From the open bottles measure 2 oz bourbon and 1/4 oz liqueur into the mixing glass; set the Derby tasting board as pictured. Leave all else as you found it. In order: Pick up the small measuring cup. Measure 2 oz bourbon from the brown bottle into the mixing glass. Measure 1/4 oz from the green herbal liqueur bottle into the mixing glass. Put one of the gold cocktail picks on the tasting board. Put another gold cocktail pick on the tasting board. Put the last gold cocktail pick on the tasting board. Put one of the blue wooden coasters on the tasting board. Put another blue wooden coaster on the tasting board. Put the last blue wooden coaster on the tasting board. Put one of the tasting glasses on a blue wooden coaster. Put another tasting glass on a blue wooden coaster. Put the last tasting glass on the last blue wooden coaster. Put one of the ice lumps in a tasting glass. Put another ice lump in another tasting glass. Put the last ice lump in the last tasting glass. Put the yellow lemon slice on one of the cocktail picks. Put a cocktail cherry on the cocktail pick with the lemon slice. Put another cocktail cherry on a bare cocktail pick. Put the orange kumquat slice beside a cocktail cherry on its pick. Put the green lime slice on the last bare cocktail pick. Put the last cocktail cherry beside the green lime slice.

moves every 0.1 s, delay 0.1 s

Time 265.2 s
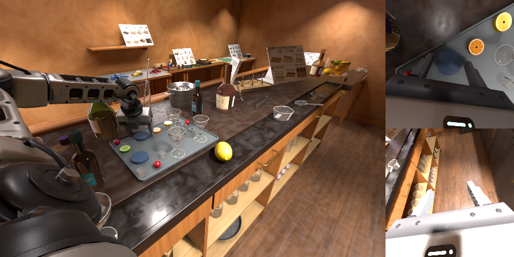C530 R635535269554553565577500436076e612522163 L452591395500594534600499503072e414522318 E548530

hold
L500500500
hold
hold
hold
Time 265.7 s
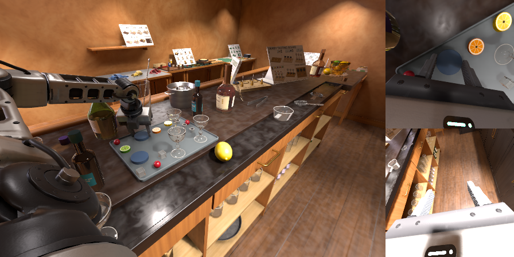C530 R635535269554553565577500436076e612522163 L452591395500594534600499503056e413522318 E548530

L500493500
L500487499
L502483496501499500500
L506483490e496496494
L511478481500498500500
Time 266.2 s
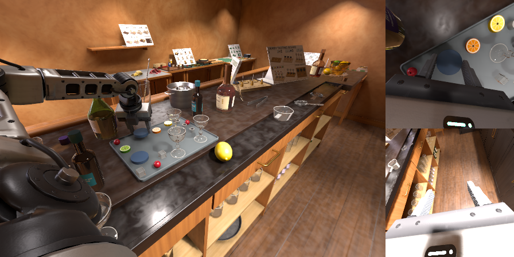C530 R635535269554553565577500436076e612522163 L452586394499594535600500504056e413520317 E548530

L515473473500497500500
L517470469500496500500
L518469468499496500500
L518469468499497500500
L518469468499497500500
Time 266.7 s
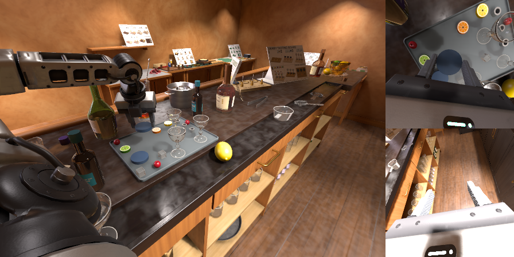C530 R635535269554553565577500436076e612522163 L461571379497594535600500509056e410515311 E548530

L519469468500497500500
L518470469500496500500
L515475474499497500500
L511482480499498500500e502502504
L506491489
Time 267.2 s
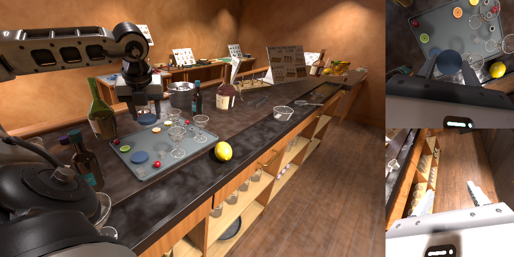C530 R635535269554553565577500436076e612522163 L469556364495594534599500515056e410511309 E548530

L502497497
hold
hold
B501500500
B504500500
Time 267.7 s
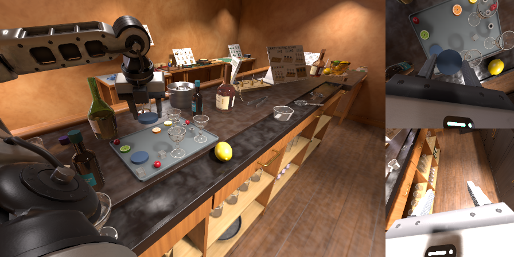C530 R635535269554553565577500436076e612522163 L470555362495594534599500515056e410512310 E548530

B509500500
B514500500
B519500500
B523500500
B527500500
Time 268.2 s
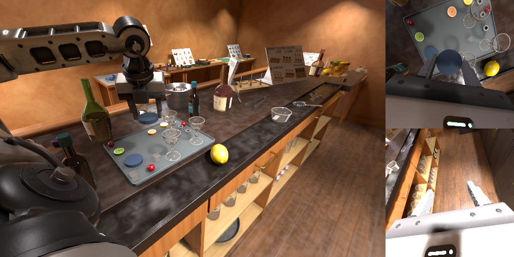C530 R635535269554553565577500436076e611522162 L471555362495594534599500515056e409512309 E548530

B532500500
B536500500
B540500500
B544500500
B548500500
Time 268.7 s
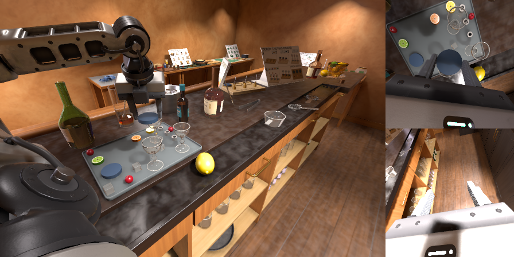C530 R635535269554553565577500436076e610522161 L471555362495594534599500515056e408512308 E548530

B551500500
B555500500
B558500500
B561500500
B563500500
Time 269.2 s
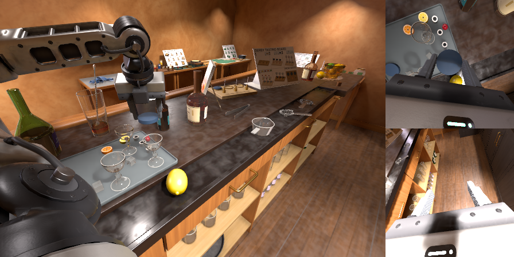C530 R635535269554553565577500436076e610522161 L471555362495594534599500515056e408512308 E548530

B566500500
B569500500
B571500500
B572500500
B573500500
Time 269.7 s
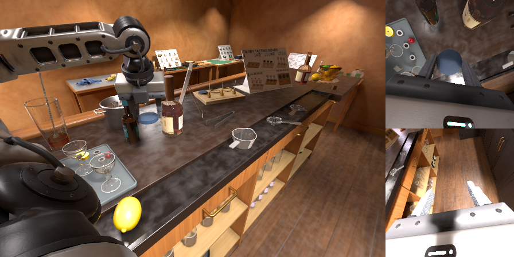C530 R635535269554553565577500436076e609522160 L470555362495594534599500515056e407512307 E548530

B575500500
B576500500
B577500500
B577500500
B577500500
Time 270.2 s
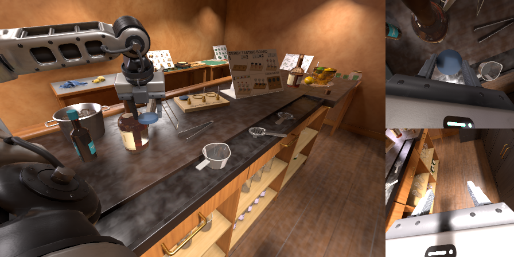C530 R635535269554553565577500436076e609522160 L470555362495594534599500515056e407512307 E548530

B576500500
B575500500
B575500500
B574500500
B573500500
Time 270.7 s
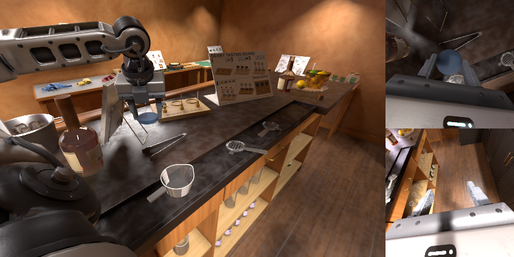C530 R635535269554553565577500436076e609522160 L471555362495594534599500515056e407512307 E548530

B571500500
B569500500
B566500500
B564500500
B561500500
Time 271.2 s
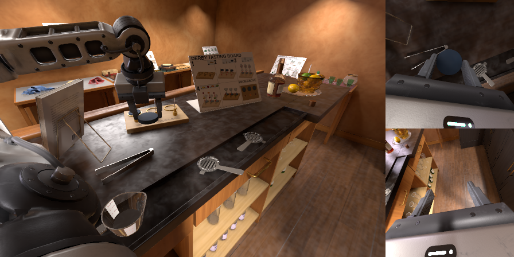C530 R635535269554553565577500436076e609522160 L470555362495594534599500515056e407512308 E548530

B558500500
B555500500
B552500500
B549500500
B545500500
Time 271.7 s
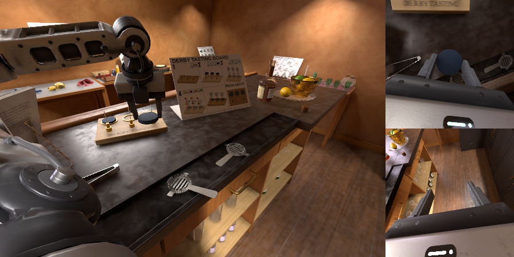C530 R635535269554553565577500436076e610522161 L470555362495594534599500515056e408512308 E548530

B541500500
B536500500
B532500500
B528500500
B523500500
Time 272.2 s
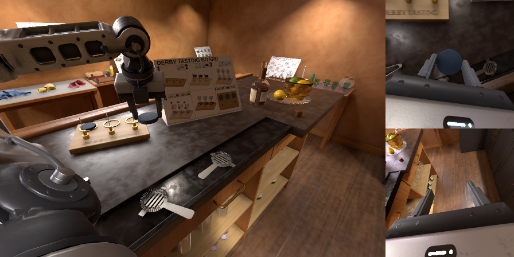C530 R635535269554553565577500436076e611522162 L470555362495594534599500515056e409512309 E548530

B519500500
B514500500
B510500500
hold
hold
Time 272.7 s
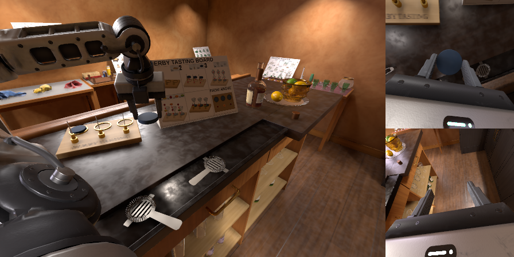C530 R635535269554553565577500436076e612522163 L470555362495594534599500515056e410512310 E548530

hold
hold
hold
hold
hold
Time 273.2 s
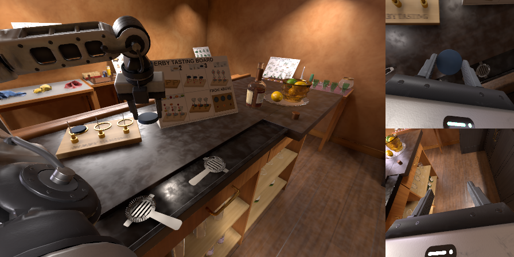C530 R635535269554553565577500436076e612522163 L470555362495594534599500515056e410512310 E548530

L489500508500499500500
L478500516500498500500
L468500524500497500500
L461500529500496500500
L458499532500495500500
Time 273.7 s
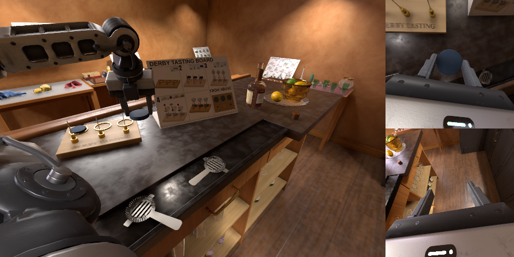C530 R635535269554553565577500436076e612522163 L460555370494594534598500519056e408511307 E548530

L458499531500495500500
L458500531501496500500
L458500532501496500500
L458500532500496501500
L458500532500496501500
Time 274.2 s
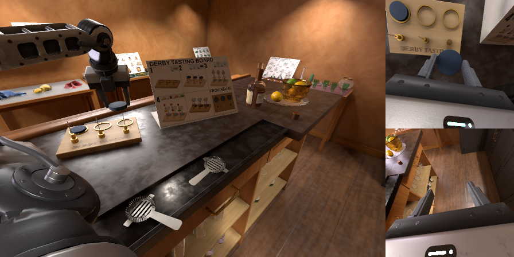C530 R635535269554553565577500436076e612522163 L437555386492594533596499527056e407511305 E548530

L458500532500495501500e506511515
L458500531501495500500e507514518
L460504531501496500500
L461510530500496501500
L468525525500496501500
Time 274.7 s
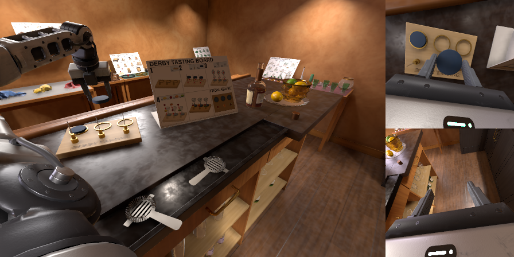C530 R635535269554553565577500436076e612522163 L415556403489594532594500534056e411517314 E548530

L478539518
L488547510
L496549504
L501543500
L501533500
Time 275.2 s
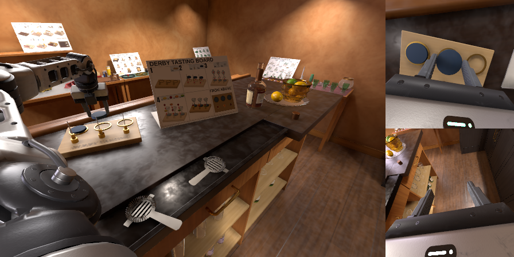C530 R635535269554553565577500436076e612522163 L406577409487594532593500537056e414524320 E548530

L500518500
hold
hold
hold
L501500500494500498500
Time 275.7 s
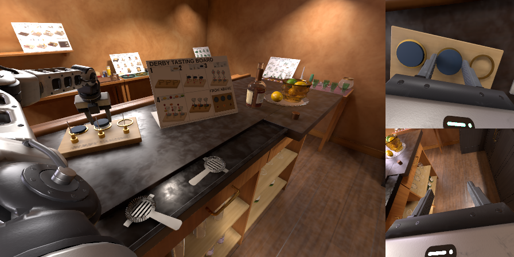C530 R635535269554553565577500436076e612522163 L406584409487594532593500537056e414525320 E548530

L502502499489500496500
L502507498490499496500
L500507499
L499503501
L499501503501500501500
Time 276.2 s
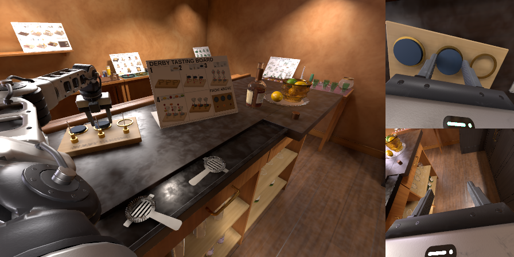C530 R635535269554553565577500436076e612522163 L407586409491598520593500538056e419532326 E548530

L499501504504500502500
L499501502506500502500
L500501500508500503500
L501503498507500503500
L501503498505500501500
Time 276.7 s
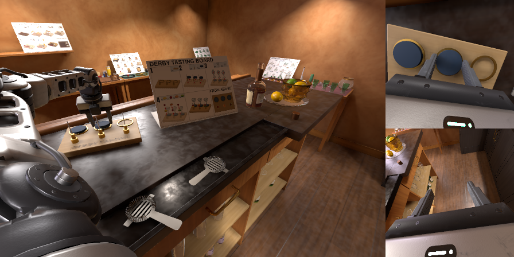C530 R635535269554553565577500436076e612522163 L407586410487595529593501538056e416528323 E548530

L500501499
hold
hold
L500500500500500500513
hold
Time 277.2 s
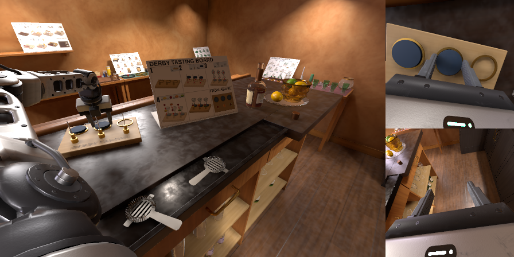C530 R635535269554553565577500436076e612522163 L407587409487594532593500538057e414525320 E548530

hold
hold
L500498500
L500490500
L500480500
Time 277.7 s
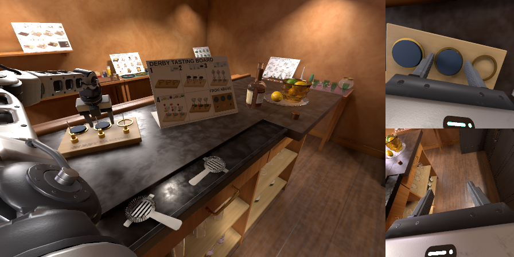C530 R635535269554553565577500436076e612522163 L407586409487594532593500538069e414525320 E548530

L500465500
L500454500
L502448497499501500500
L507449494499502500500
L519458485499504500500
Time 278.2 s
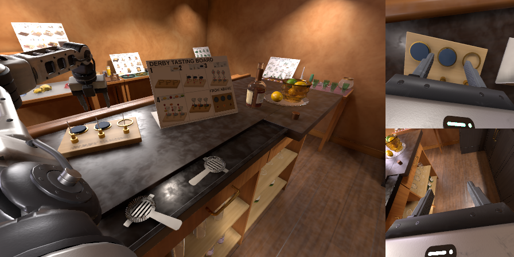C530 R635535269554553565577500436076e612522163 L407564408487594532593500537069e415521319 E548530

L531471474498506500500
L539485467497507499500
L542496464497508499500
L543501463496508499500
L543502462496508499500
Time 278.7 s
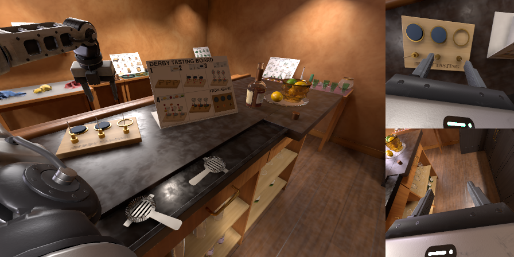C530 R635535269554553565577500436076e612522163 L425554394491595530597501525069e410512310 E548530

L544502462496508499500e494496487
L544502463496509499500
L544502463497509499500
L544501463497508499500
L544501462496508499500
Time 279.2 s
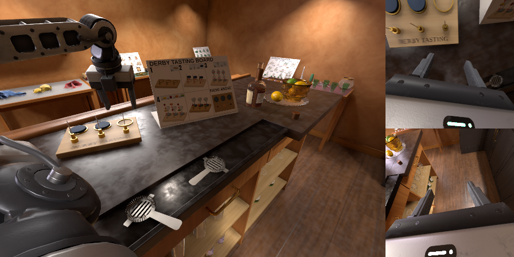C530 R635535269554553565577500436076e612522163 L448554374495597526599502510069e408508303 E548530

L543501464496508499500
L537502469497507499500
L528502476497506499500
L516501486
L506501495
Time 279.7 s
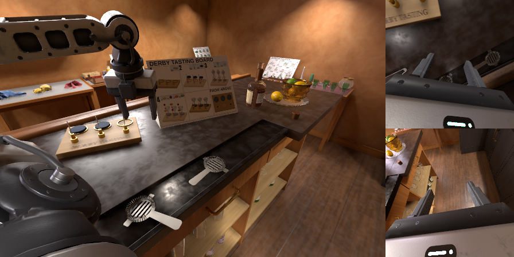C530 R635535269554553565577500436076e612522163 L467554358499598521600502498069e409508305 E548530

hold
hold
hold
B498500500
B494500500
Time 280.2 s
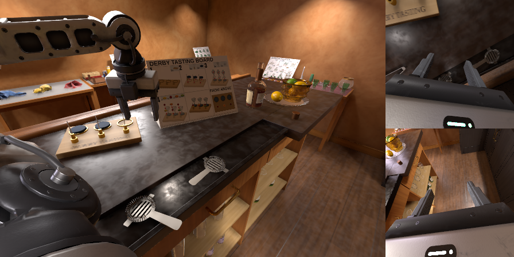C530 R635535269554553565577500436076e612522163 L467554358499598521600501498069e409508305 E548530

B489500500
B485500500
B481500500
B477500500
B472500500
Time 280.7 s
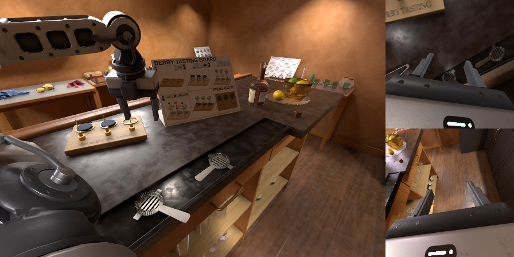C530 R635535269554553565577500436076e613522164 L467554358499598521600501498069e410508306 E548530

B468500500
B464500499
B461500499
B457500500
B454500500
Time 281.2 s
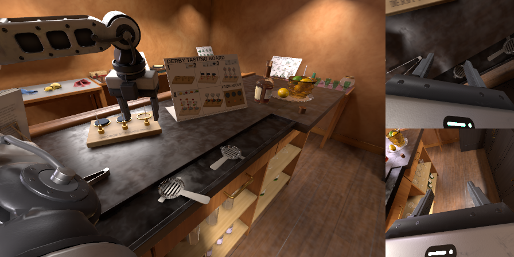C530 R635535269554553565577500436076e614522164 L467554358499598521600501498069e411508307 E548530

B450500500
B447500500
B443500500
B440500499
B438500499
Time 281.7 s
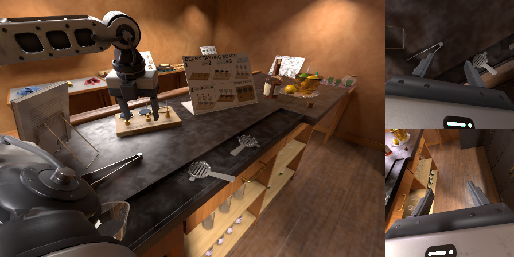C530 R635535269554553565577500436076e614522165 L467554358499598521600501498069e411508307 E548530

B436500499
B433500500
B431500500
B429500500
B428500499
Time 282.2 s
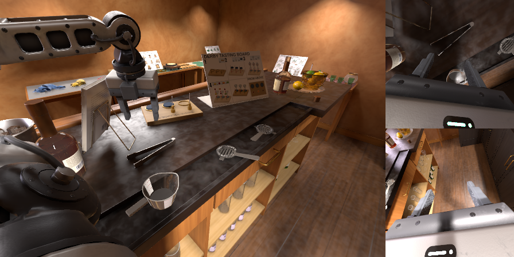C530 R635535269554553565577500436076e615522165 L468554358499598521600501498069e412508308 E548530

B426500499
B425500500
B424500500
B424500499
B423500499
